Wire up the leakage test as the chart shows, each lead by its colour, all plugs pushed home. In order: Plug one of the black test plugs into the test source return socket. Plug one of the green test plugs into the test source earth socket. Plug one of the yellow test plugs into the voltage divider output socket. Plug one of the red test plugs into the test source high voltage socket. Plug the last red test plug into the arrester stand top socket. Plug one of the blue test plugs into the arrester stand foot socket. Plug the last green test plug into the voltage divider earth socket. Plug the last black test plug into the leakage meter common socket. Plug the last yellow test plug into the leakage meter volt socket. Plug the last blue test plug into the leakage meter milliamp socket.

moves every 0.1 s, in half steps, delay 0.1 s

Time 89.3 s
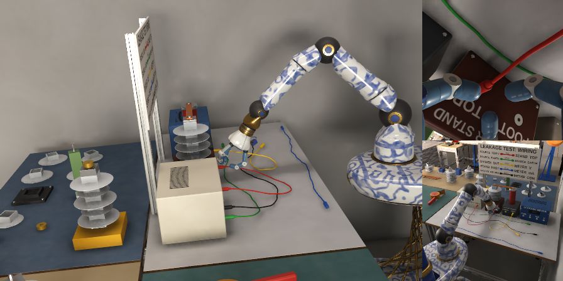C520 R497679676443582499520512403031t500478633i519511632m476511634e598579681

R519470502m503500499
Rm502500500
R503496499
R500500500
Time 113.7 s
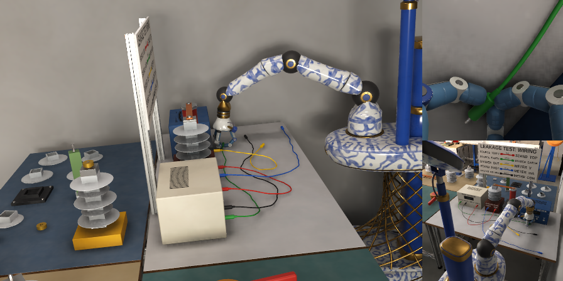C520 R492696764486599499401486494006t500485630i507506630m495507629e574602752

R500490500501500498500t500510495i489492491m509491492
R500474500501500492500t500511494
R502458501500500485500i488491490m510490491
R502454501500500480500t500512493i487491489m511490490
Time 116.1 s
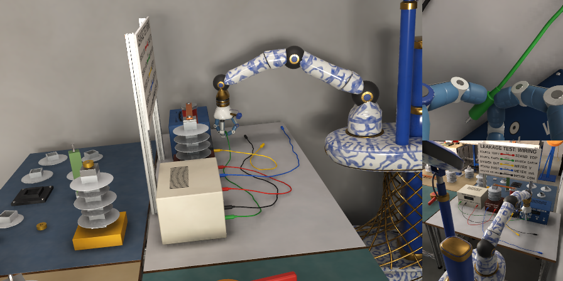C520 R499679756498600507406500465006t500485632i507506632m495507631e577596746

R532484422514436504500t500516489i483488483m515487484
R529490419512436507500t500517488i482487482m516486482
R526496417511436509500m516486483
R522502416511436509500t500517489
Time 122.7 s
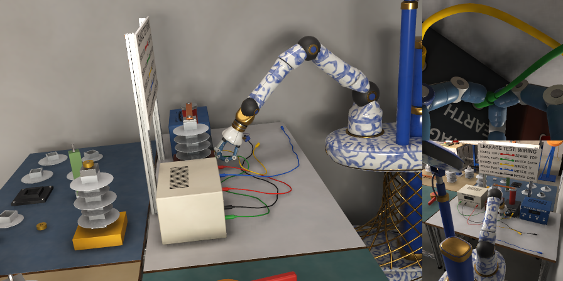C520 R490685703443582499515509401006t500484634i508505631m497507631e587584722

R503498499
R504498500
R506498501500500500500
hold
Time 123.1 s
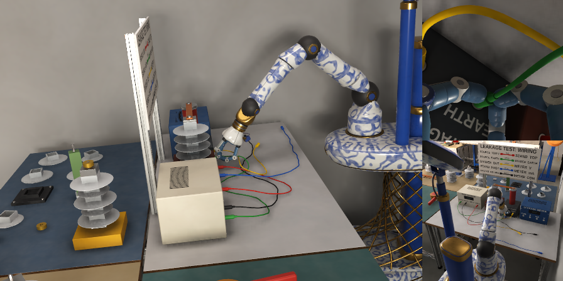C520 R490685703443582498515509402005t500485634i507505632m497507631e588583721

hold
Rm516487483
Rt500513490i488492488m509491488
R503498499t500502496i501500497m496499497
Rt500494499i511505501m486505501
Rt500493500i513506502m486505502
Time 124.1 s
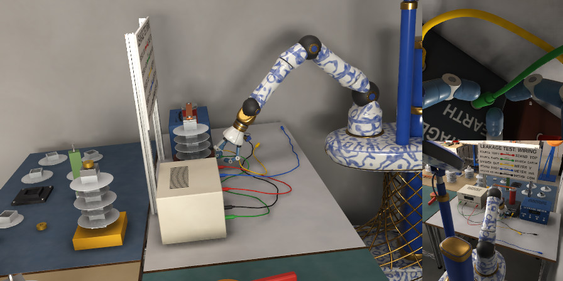C520 R491685703443582498515509402027t500477633i520511633m485511631e588583721

Rm493500502
Rm493500502
R499498497m492500503
hold
R501498498m492500503
R503496497m492500503
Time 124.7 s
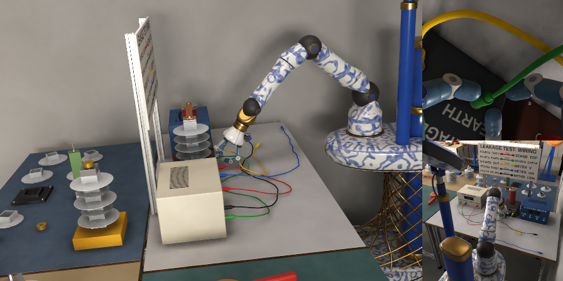C520 R492685703443582498515509402027t500478633i520511633m483511632e588583721

R510486498
R516474498m494501502
R526460501
R534450502m503501499
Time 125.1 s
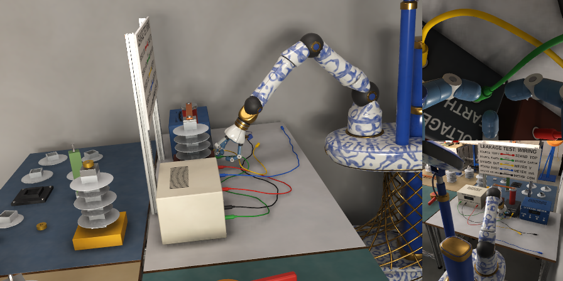C520 R493682702443582498515509402031t500478633i520511633m476510634e590580721

R534450502m505500498
R525460502
R513478501
hold
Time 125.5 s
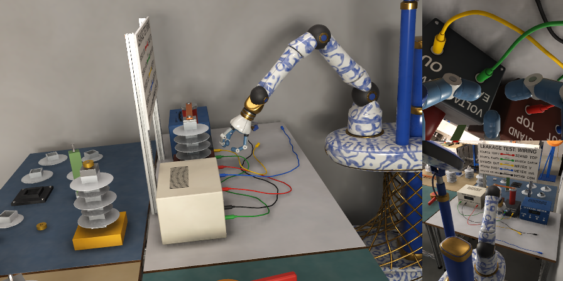C520 R500673703443582498515509402029t500478633i520511633m479511633e598573723

Rm501500500
hold
R501498503t500497500i502501500m498501500
R502492516499506497500m498501500
R504486535499516493500
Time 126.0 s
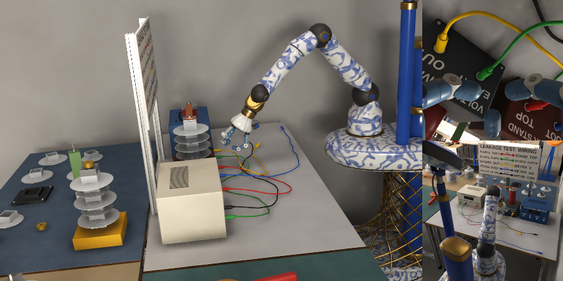C520 R501672703443582498515509402029t500478633i520511633m480511633e599573724

R507480562499532487500
R512480586499546482500
R512486606494558478500
R514496616492564474500
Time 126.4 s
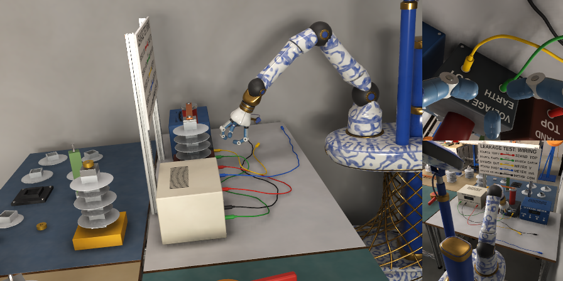C520 R502668715451587509495507400033t500475633i521512633m479512633e600571728

R515502618489566475500
R515506618488566477500
R515510620486566478500
R515512618482566481500
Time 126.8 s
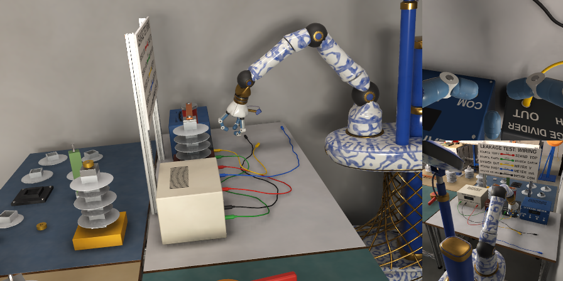C520 R506669740473594519451504413033t500475633i521512633m479512633e595574734

R517516619479566482500
R517518619478564486500
R515526618479562488500
R516530612479558493500
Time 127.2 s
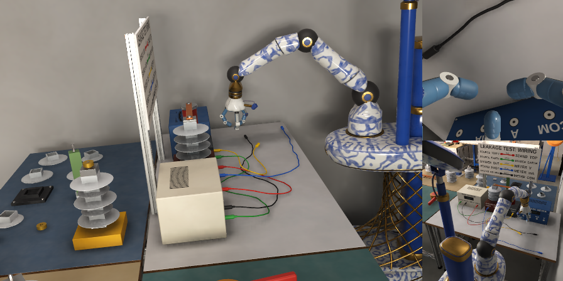C520 R510672764493599513417502444033t500475633i521512633m479512633e589580745

R515536594482546496500
R512536576487530499500
R508532547494516499500
R504522526
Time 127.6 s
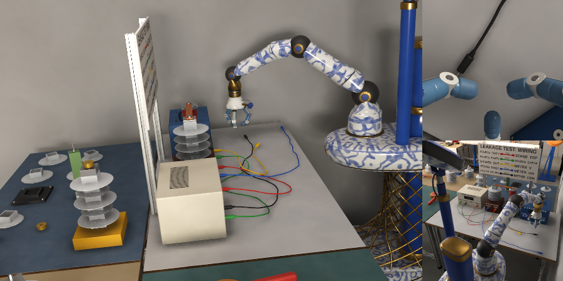C520 R513679784500600501403500475033t500475633i521512633m479512633e585588758

R502510510
hold
hold
hold
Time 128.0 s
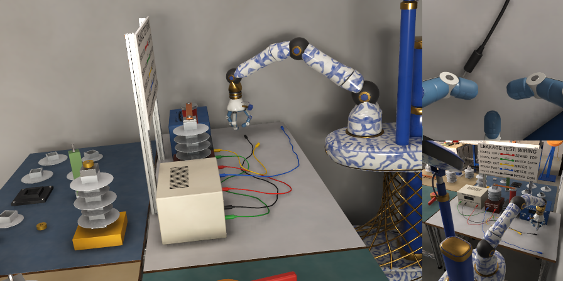C520 R514682787500600500403500477033t500475633i521512633m479512633e584590760

R505506498500502500500
R512514497
R521528496500504500500
R528538497500508500500
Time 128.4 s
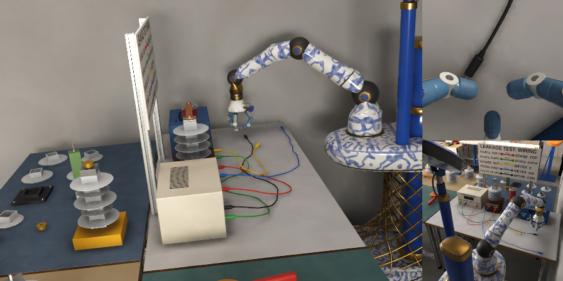C520 R515684787500600500402500478033t500475633i521512633m479512633e585589760

R525544498500508500500
R521542498500506500500
R514538498
R507530499
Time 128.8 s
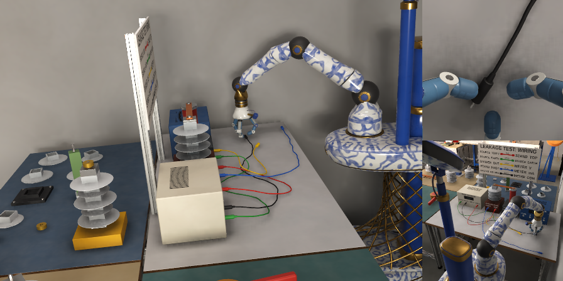C520 R520693786500600500401500483033t500475633i521512633m479512633e585589760

R503520499
R502512501
hold
hold
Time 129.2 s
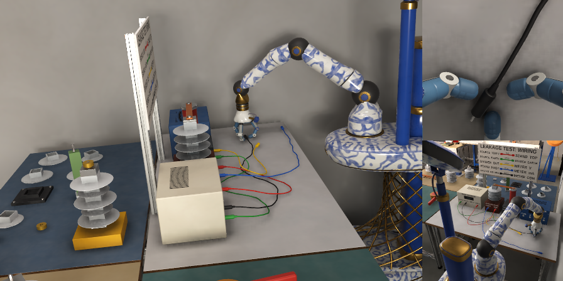C520 R520696786500600500401500483033t500475632i521512632m479512632e584590761

R500502500t500504500i498499500m502499500
Rt500506500i496498500m504498500
R500500500
Rt500504500i496498500m504498500
Rt500503500i496498500m504498500
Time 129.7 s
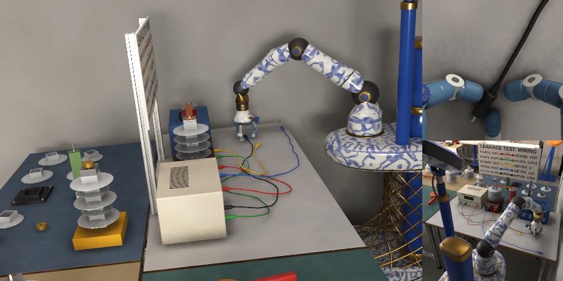C520 R520696786500600500401500483024t500481632i518510632m482510632e584590761

Rt500503500i496498500
Rt500503500i496498500m504498500
Rt500498500i496498500m499500500
Ri496498500m499500500
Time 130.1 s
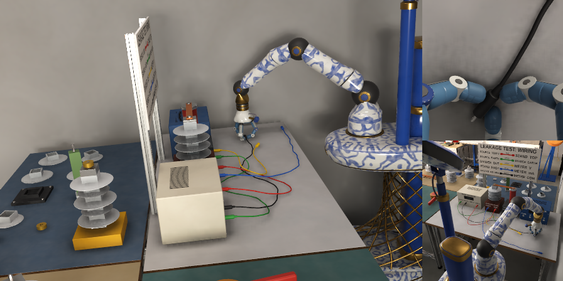C520 R521696786500600500401500483017t500484633i514508632m485509632e584590761

Rt500502498i497498498m503497498
Rt500510495i491494492m512493492
Rt500515491i485491486m518490486
Rt500511494i489493491m512492491
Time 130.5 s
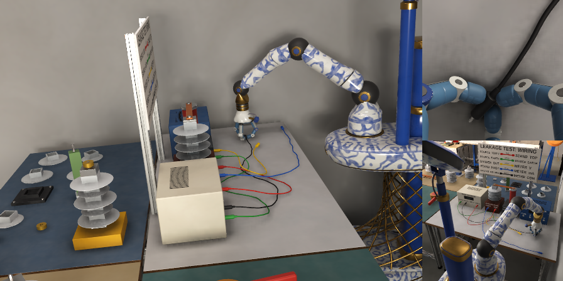C520 R520696786500600500401500483010t500484631i509507630m490507630e584590761

R500498500t500511494
R500494500m508492494
R500486500
R500470500i490492493
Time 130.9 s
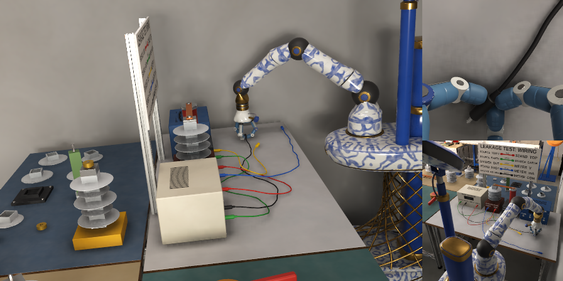C520 R520696786500600500401500483008t500485632i508507629m493508629e584590760

R500456500
R500454500t500512493m509492492
R500464500
R500480500
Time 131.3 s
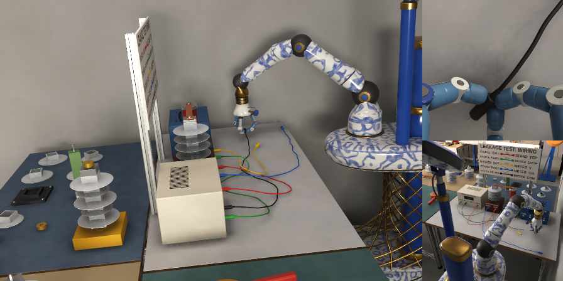C520 R521687786500600500401500483008t500485632i507507630m493508630e587587760

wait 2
R500500500
hold
R500498500
R500488496503492499500
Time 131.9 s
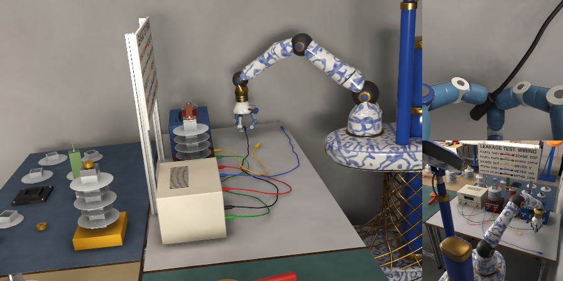C520 R521686786500600500401500483008t500485632i507507630m493508630e587586759

R499476488506480501500
R497468472510462502500
R494464460512448503500
R491470446514438504500t500513492i489491490m510490491
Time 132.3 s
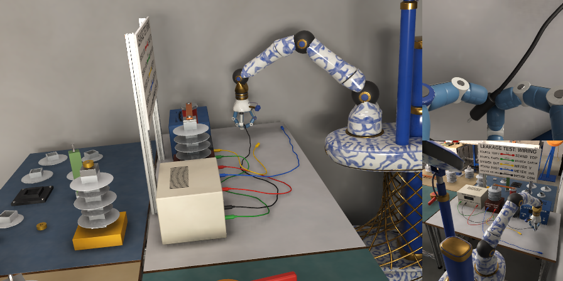C520 R520681783498600505407500464007t500485632i507507630m493508630e589583757

R488480438513434506500t500514491i487490489m512489489
R483490434512434507500t500516490i485489487m514488487
R479498434513434510500t500516489i484488486m515488486
R476506437510434511500t500517489
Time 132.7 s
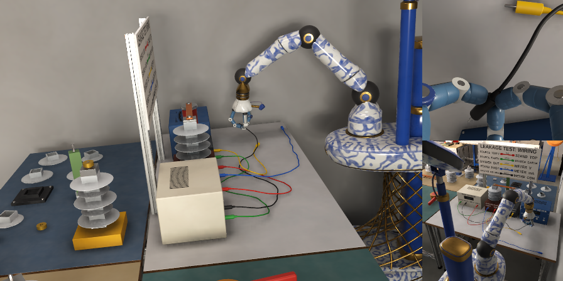C520 R517677770489599512433502426007t500486632i507507630m493508630e593577751

R472512440510434513500i484488485
R468518444507434514500
R464520447506434516500
R459524455504436515500
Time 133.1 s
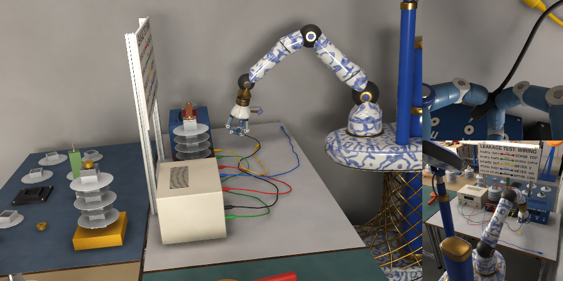C520 R510680757475596510475504403007t500486632i507507631m493508631e594576749

R452528461502440514500
R448530470499454513500
R451526478498468510500
R464520488498482505500
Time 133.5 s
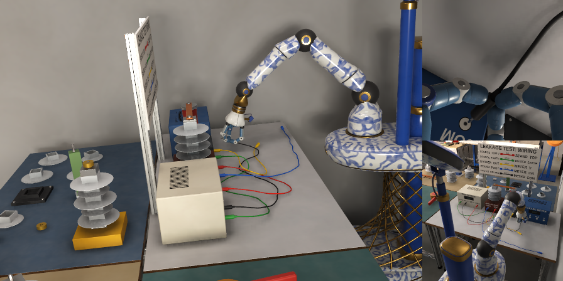C520 R500686749464593500513505401007t500486632i507507631m493508631e590581754

R476512496
R489506500t500515490i485489487m514488487
Rt500512492i489491490m510490490
R500500500
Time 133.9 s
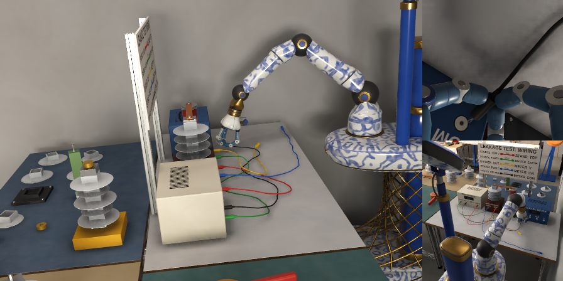C520 R495688748463593497519504402007t500486633i507507631m493508631e586586756

Rt500513492i488491490
hold
R496500500
R487500501502500501500
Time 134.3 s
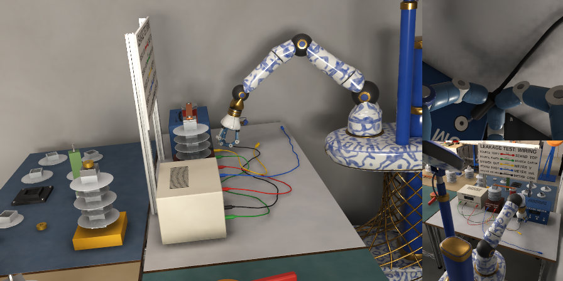C520 R495688748463593497518504402007t500486633i507507631m493508631e586586756

R478502499
R477502498
R480504500
R484502497
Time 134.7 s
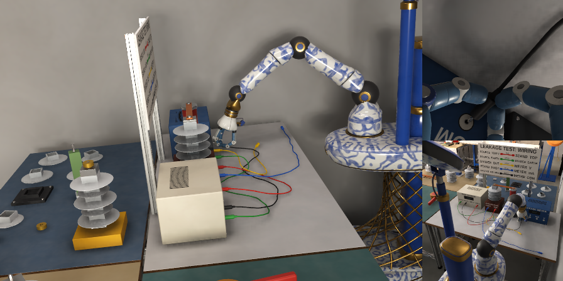C520 R491689748463593498519505402007t500486633i507507631m493508631e584588755

R488500497
R492500499
Rt500515490i487489488m512489489
Rt500516489i485488486m513488487
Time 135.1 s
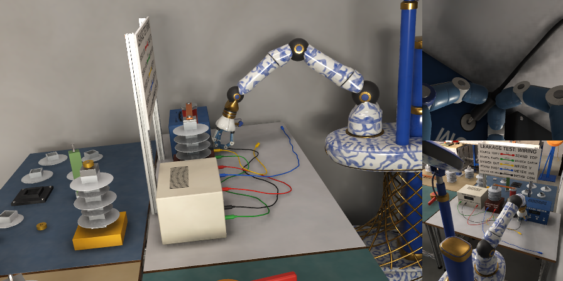C520 R489689748463593498518505402007t500486633i508507631m494508630e582590755

Rt500517488i483487484m515487485
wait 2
R496496500499500502500
R497492501500500504500
R497488501499502506500
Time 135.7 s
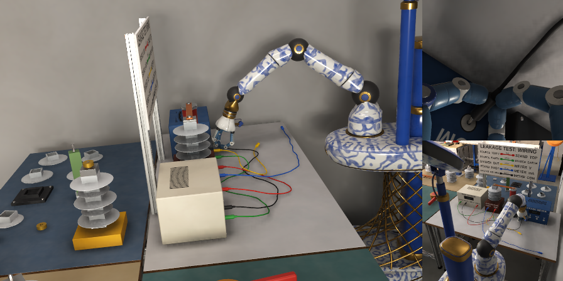C520 R489689748462593498518505402006t500486633i508507631m495508630e583590755

R498484499500502509500
R496482498500502515500
R496480498499502522500
R495480498498504523500
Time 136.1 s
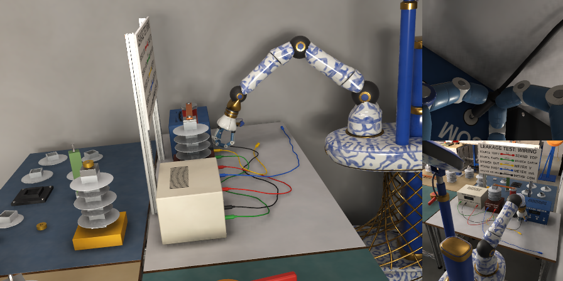C520 R490687748457590498517506402006t500486633i508507631m496508631e585587754

R495482498498504523500
R495486498500502520500
R496490498500500515500t500518487i482488484
R496494498499500506500
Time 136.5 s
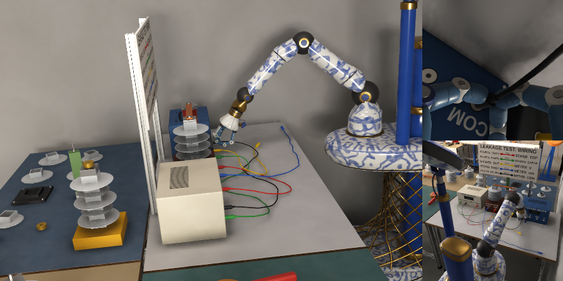C520 R489685748444583499513508401006t500486633i508506631m497509630e588583752

R494498499500500500500
R494500499500500496500
R494500499
R494500499501500498500
